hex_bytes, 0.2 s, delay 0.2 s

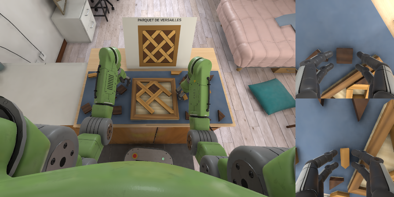R 220 713 367, 0 100 0, -95 0 -32, 34, tips 19 -25 147, 18 25 147, -18 25 147, -18 -25 147. L -161 698 411, 0 100 0, 69 0 72, 59, tips 18 38 147, 18 -38 146, -18 -37 147, -18 37 147. Base. Head 5 64. Camera 752, 0 90 43, 100 0 0

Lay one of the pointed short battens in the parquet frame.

801800815800800800B9E800800800800800800800800800800800800800800800800800800874800800800800800800800800800800800800800800800800800
